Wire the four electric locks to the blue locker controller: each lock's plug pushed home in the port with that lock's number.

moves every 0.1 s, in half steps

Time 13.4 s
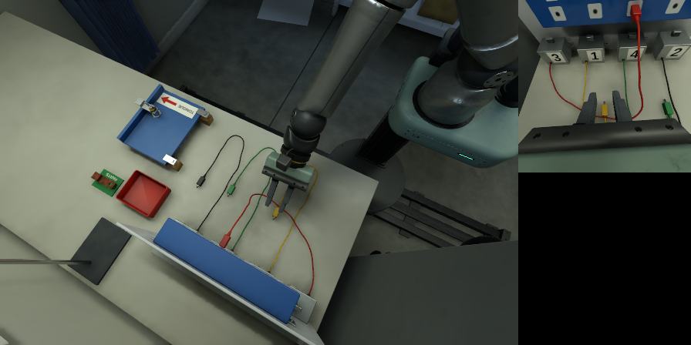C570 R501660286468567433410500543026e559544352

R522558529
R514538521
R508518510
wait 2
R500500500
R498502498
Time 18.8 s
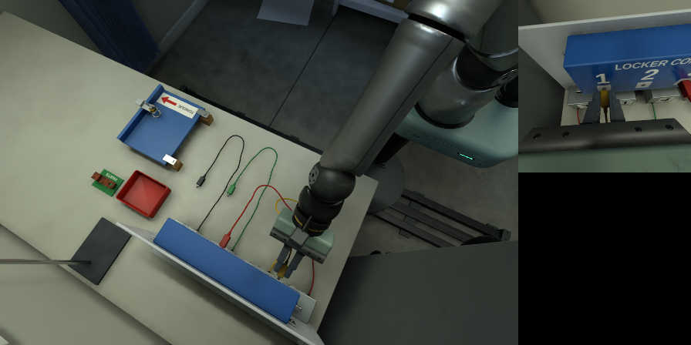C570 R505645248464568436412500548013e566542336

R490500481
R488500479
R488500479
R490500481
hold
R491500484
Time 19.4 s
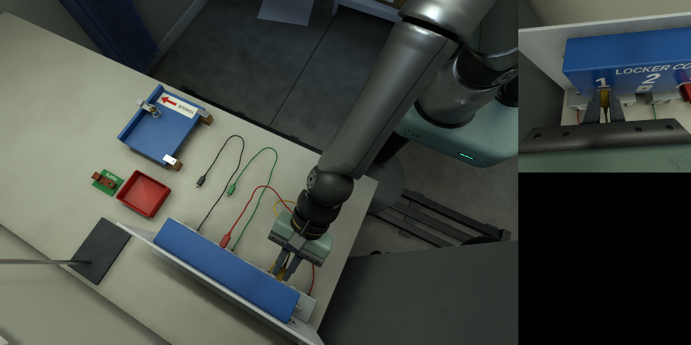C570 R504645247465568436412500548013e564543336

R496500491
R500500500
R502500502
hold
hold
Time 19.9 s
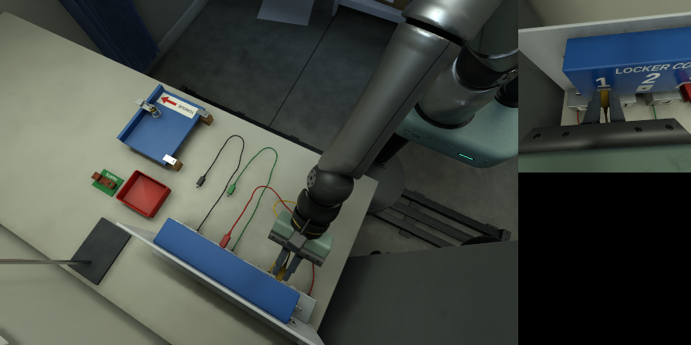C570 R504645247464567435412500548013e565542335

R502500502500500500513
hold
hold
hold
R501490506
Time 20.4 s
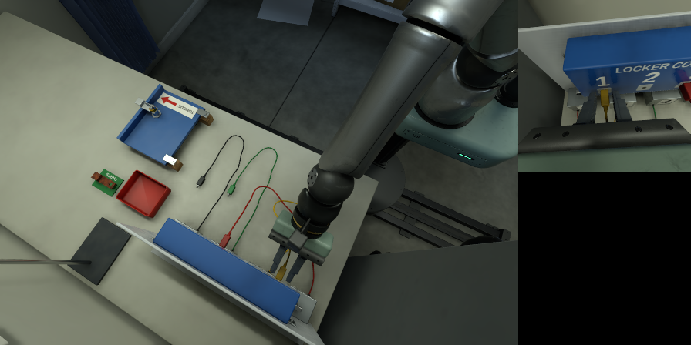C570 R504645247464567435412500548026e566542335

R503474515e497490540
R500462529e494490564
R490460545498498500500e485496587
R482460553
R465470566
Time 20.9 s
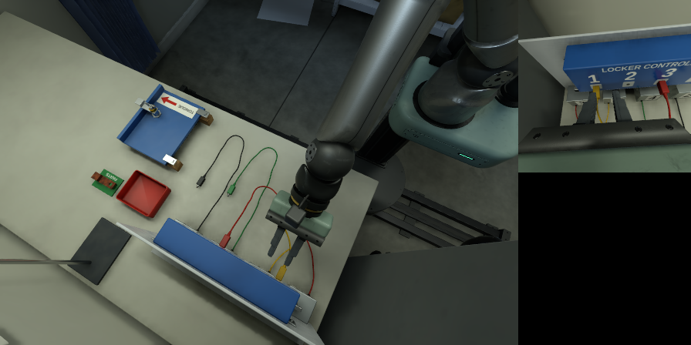C570 R502636257465567435412500548026e562541355

R452482577498500502500
R441494583
R439510581498498502500
R437526582
R441536579498498500500
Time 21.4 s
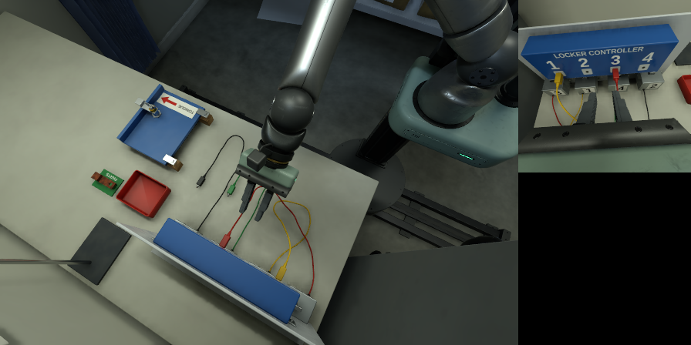C570 R487636279464566434412500547026e549562390

R447548574498498502500
R451560573
R465570566498500500500
R474578562498500500500
R484584556
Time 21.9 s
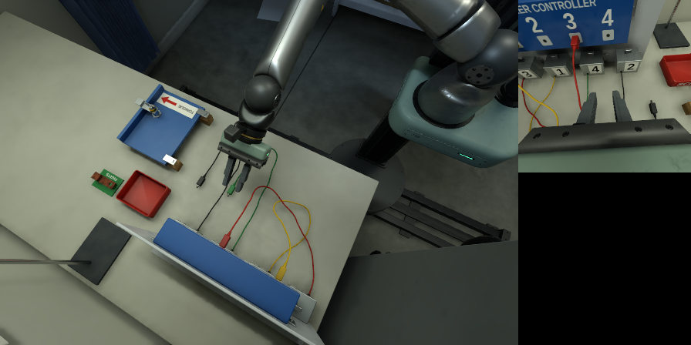C570 R475653299465564432411500546026e545586408

R487584550
R490566537
R492548525500500500500
R497524512
R499508504
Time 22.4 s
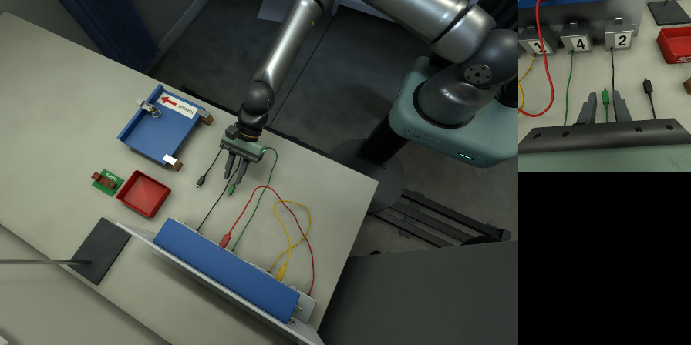C570 R472669308465564432411500546026e545599414

hold
hold
R495510493
R493524484
R492534480
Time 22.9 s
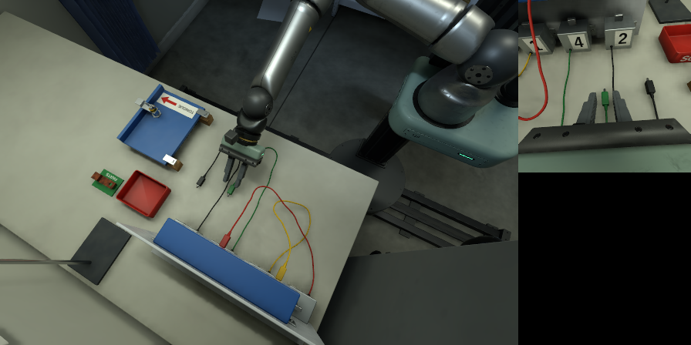C570 R471673305465564432411500546026e544600412

R494538482
R494532489
R495522493
R498512498
hold
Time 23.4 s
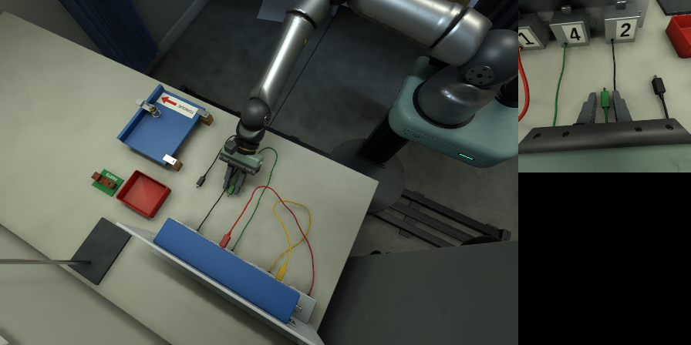C570 R470679303465564432411500546026e541604409

hold
R500500500500500500474
hold
hold
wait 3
R495488493
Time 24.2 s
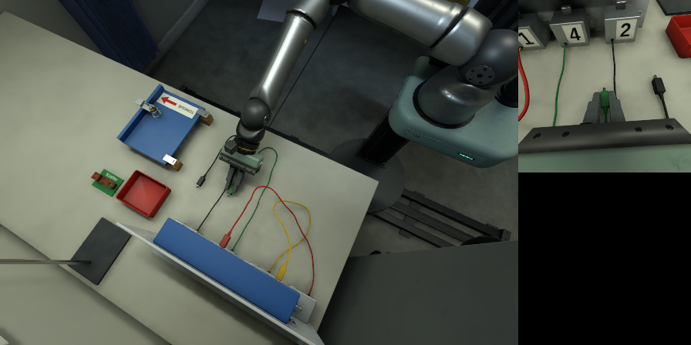C570 R470679303465564432411500546013e541604409

R489472483
R484456472
R480444463500502500500
R477434454e487454458
R475430447500502502500e486458454
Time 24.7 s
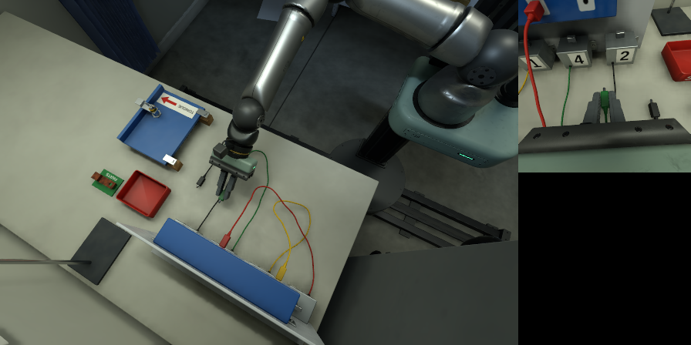C570 R466666295464564432412500547013e538597402

R478428442e486462452
R480430442500502500500e488466452
R483436445
R488448450
R492460463
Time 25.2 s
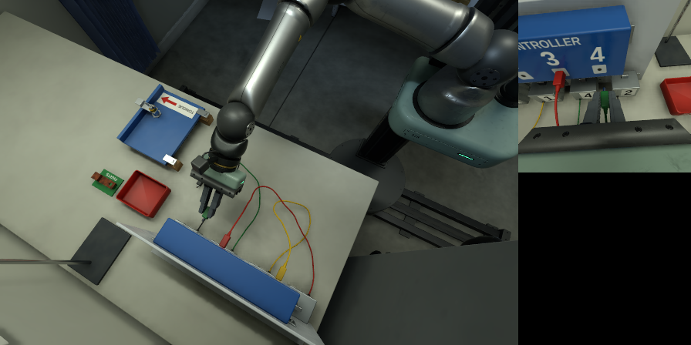C570 R461648279463564432412500548013e535589389

R495474476
R498488489
hold
R500500500
hold
hold
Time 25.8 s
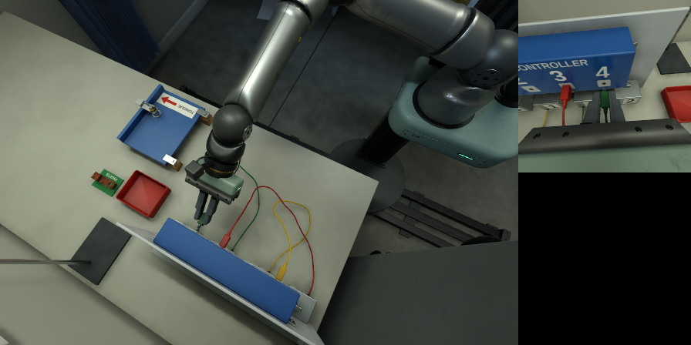C570 R460645276463564432412500548013e534588386

R499500496
R496500491
R494500489
R492500488
R491500486
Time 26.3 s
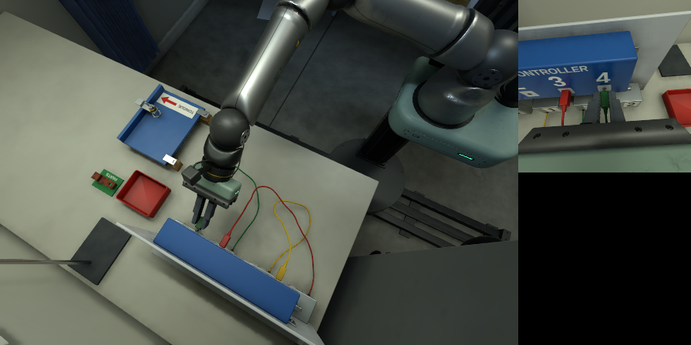C570 R459645273463564433412500548013e533588384

R493500486
R491500484
R490500481
R490500481
R490500481
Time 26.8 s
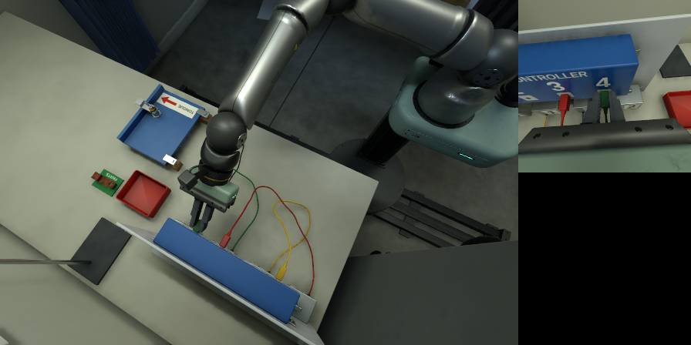C570 R458645272464565433412500548013e532589381

hold
hold
R496500491
R500500500
R502500502
hold
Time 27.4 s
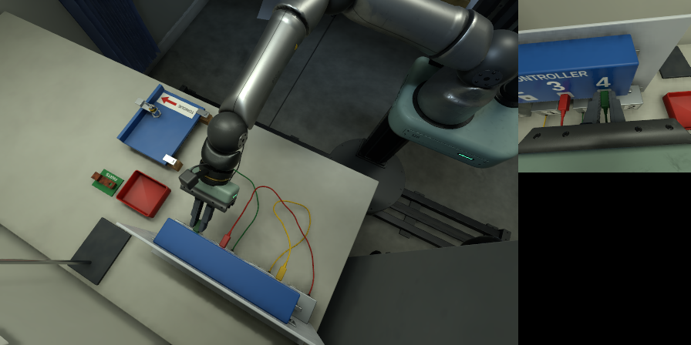C570 R458645272463564433412500548013e533589382

hold
hold
R502500500500500500513
hold
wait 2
R502496502
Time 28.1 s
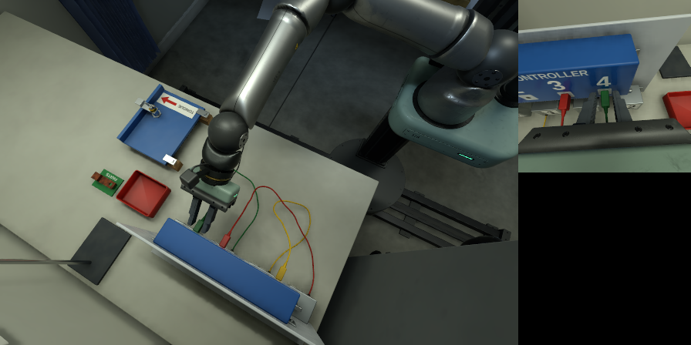C570 R458645272463564433412500548026e533589382

R502484511
R503468523
R501458543500502500500
R496456563
R487472579
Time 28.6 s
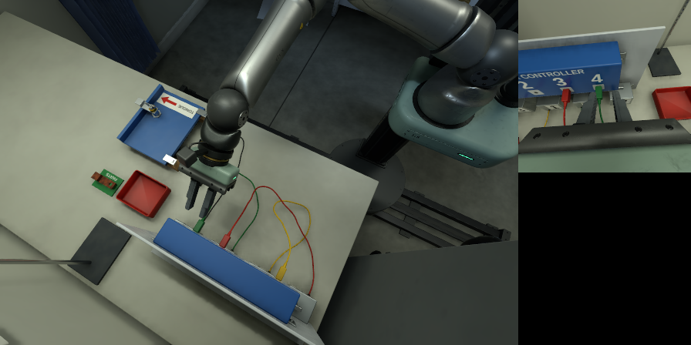C570 R458636281462564433413499549026e536585390

R476496589
R470520590498502500500
R469538585
R469554577500502500500
R472568570
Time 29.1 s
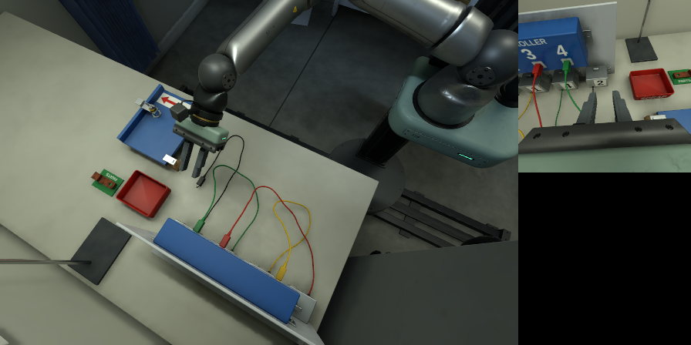C570 R450643305462563433413500550026e540597405

R479580559
R487586548500502500500
R500586535
R514582520
R521564509
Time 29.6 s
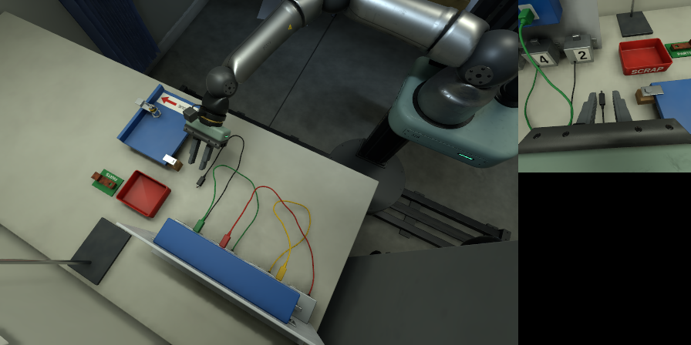C570 R449666317461563433414500551026e542613411

R520540502
R512518501
hold
hold
hold
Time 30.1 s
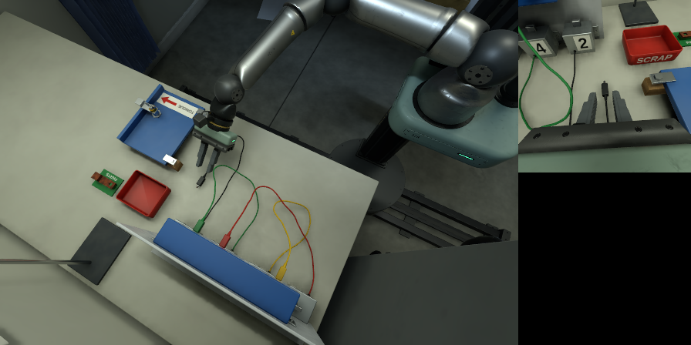C570 R451671317461563433414500551026e542614413

R492508488
R487518477
R484528470500498500500
R484530472
R486528479
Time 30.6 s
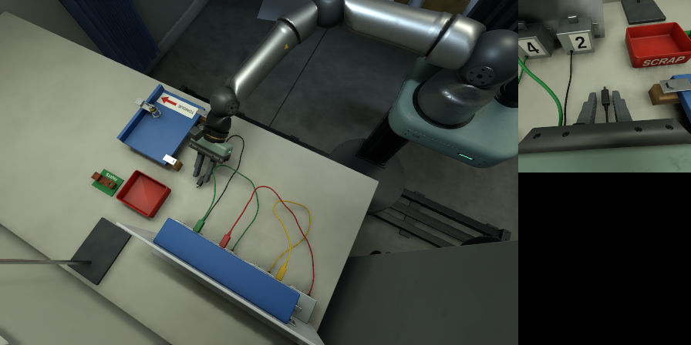C570 R448678311462564433413500550026e539619407

R492522488
R497512495
hold
hold
R502500500500500500474
hold
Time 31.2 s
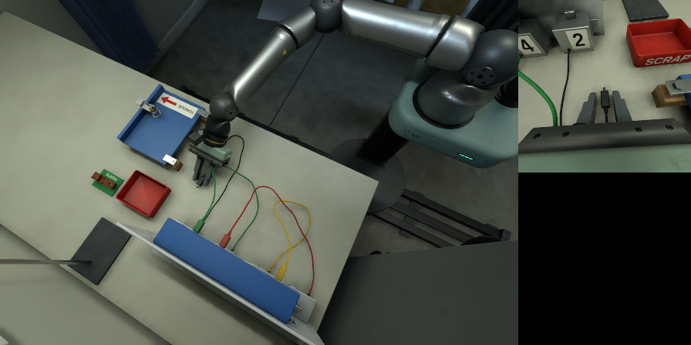C570 R447680310461563433413500550018e538621405

hold
hold
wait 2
R496482507
R493462513
R492440517
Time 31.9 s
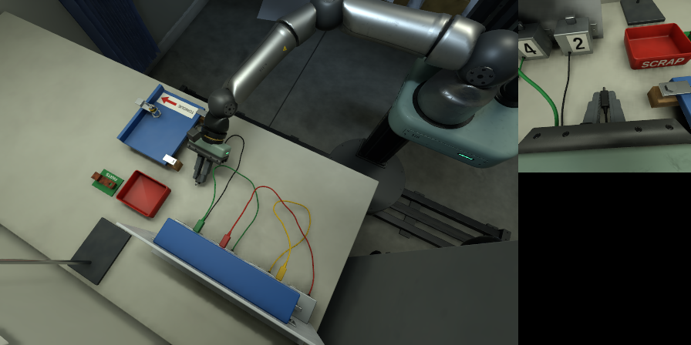C570 R446676311461563433413500550013e538619406

R493422515
R499406504500498500500
R507402489
R516404473
R528410459
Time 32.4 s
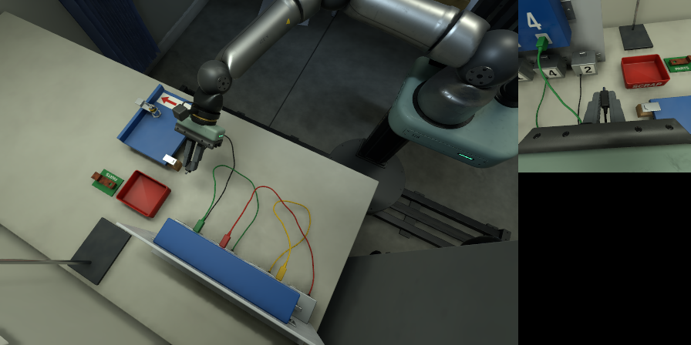C570 R447651310462563433413500549013e540604407

R540422447
R550432441500498500500
R557444437
R566458435
R572472432e515422470
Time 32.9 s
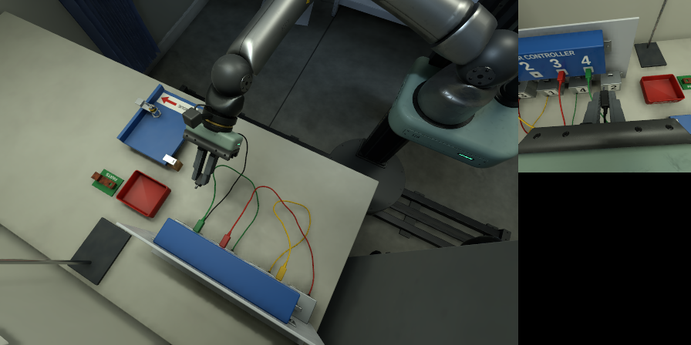C570 R460634296462564433413500549013e542585402

R575484431e516420463
R577500431e516426454
R575512431500498500500e517426440
R569526429e518420418
R561538429e523414388
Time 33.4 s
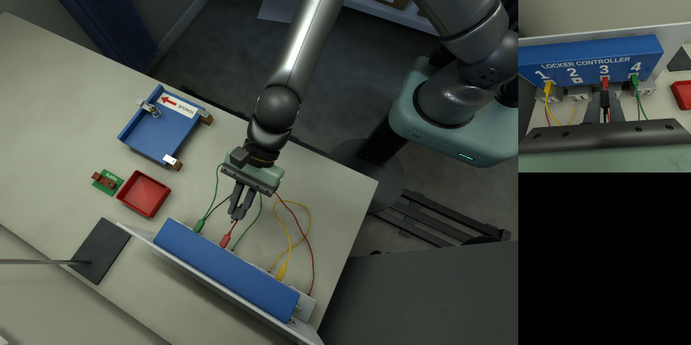C570 R483634274463563432412500548013e547562386

R547546435500500498500e530418363
R532544439e532436356
R517534452e526464385
R505524468e513486425
R501514486
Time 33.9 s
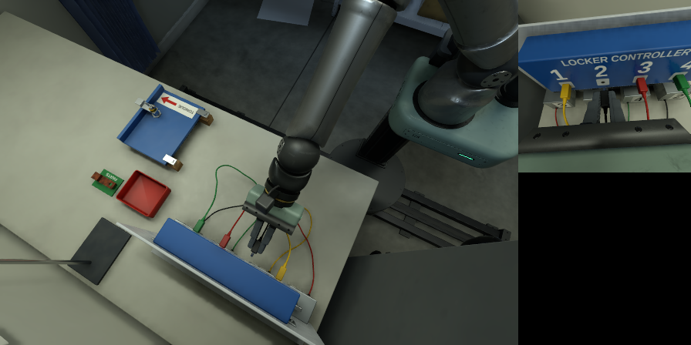C570 R491645260463564432412500548013e554549354

R499506496
hold
hold
R499500496
R496500491
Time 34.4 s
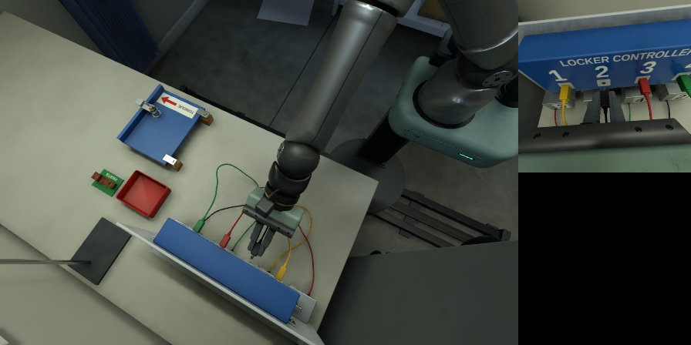C570 R491645259463564432412500548013e554549353

R495500487
R493500486
R493500486
R493500486
R491500484
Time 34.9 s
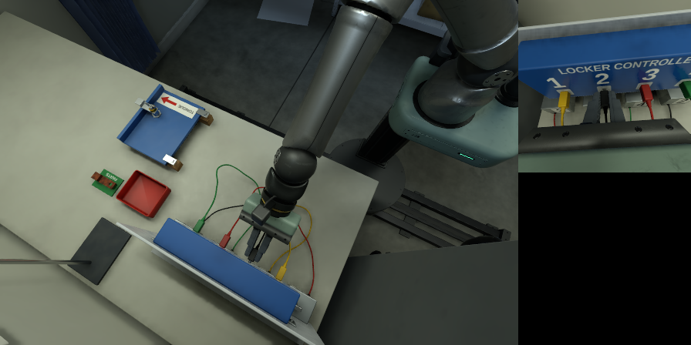C570 R489645256463564433412500548013e552551352

R490500481
R490500481
R490500481498500502500
hold
R492500482
R496500491
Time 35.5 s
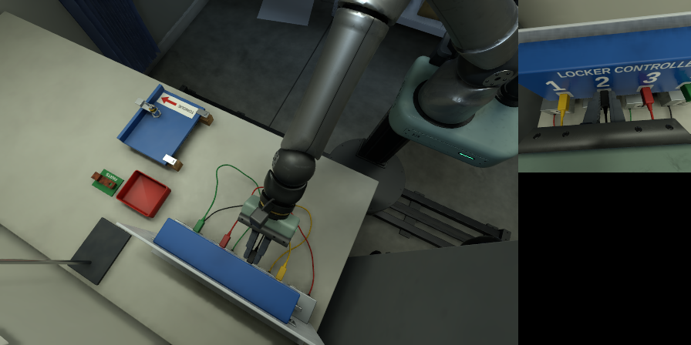C570 R488645255463565433412500548013e551552352

R500500500
R502500502
hold
hold
R502500502500500500513
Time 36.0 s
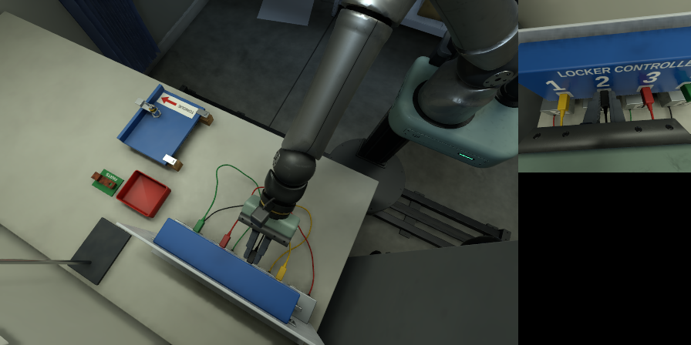C570 R488645255463563432412500548013e552550351

hold
hold
R500500500
R505494507
R512484519
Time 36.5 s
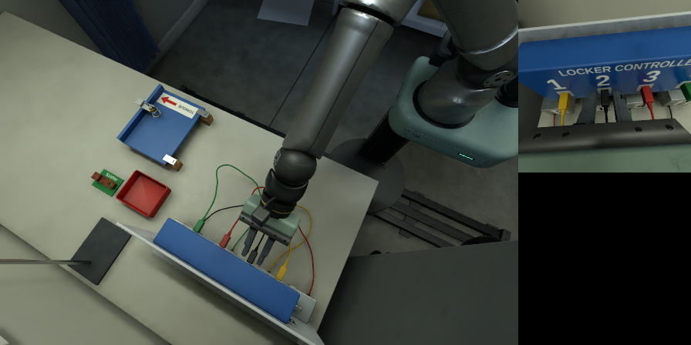C570 R489645256463563432412500548026e553550351

R519470535
R526456547
R532444558500500500528
R534438561
R531434556500498500540e511520634
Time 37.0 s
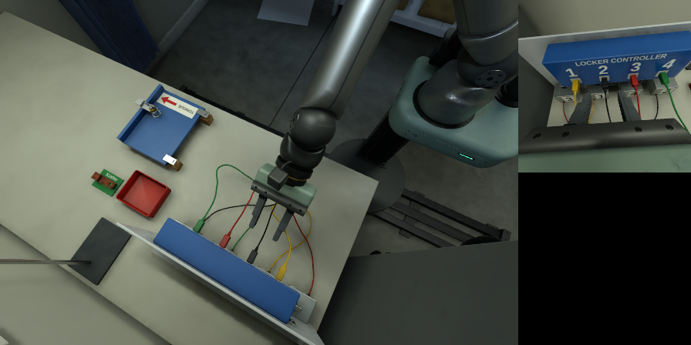C570 R497632269462564433413500549054e560544371

R528432551500498500528e514526624
R523440542498500498540e518520592
R517456526498500498528
R507474514
R503490505
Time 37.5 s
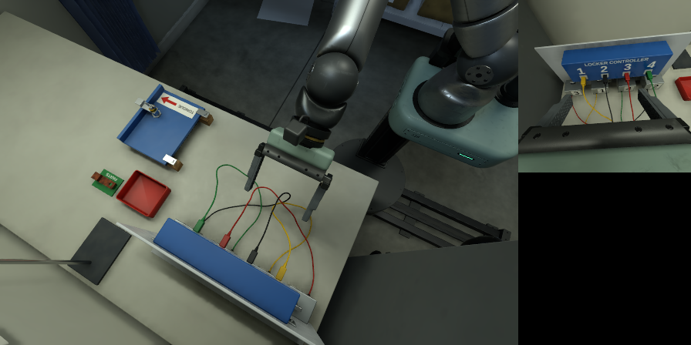C570 R502618279463564432412500548110e564548393

hold
hold
hold
hold
hold
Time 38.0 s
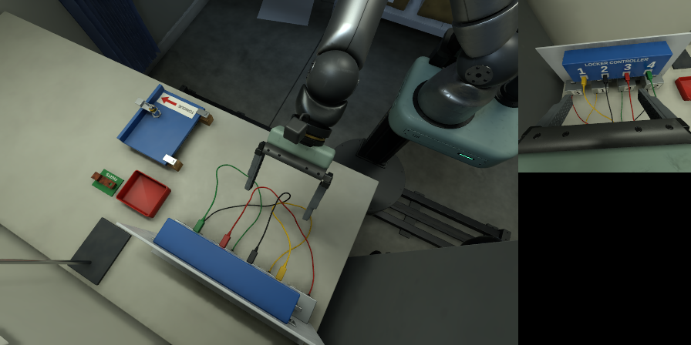C570 R502618279463564432412500548110e564548393

hold
hold
hold
hold
hold
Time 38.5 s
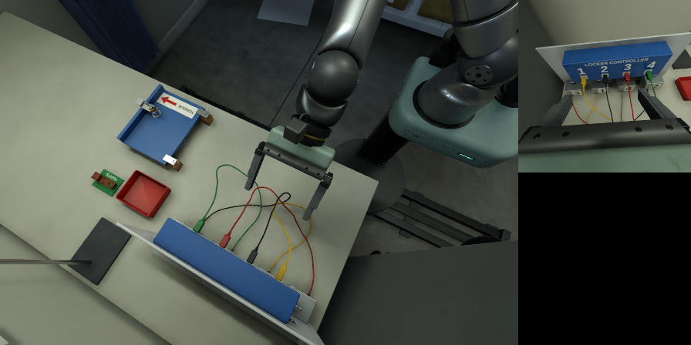C570 R502618279463564432412500548110e564548393

done
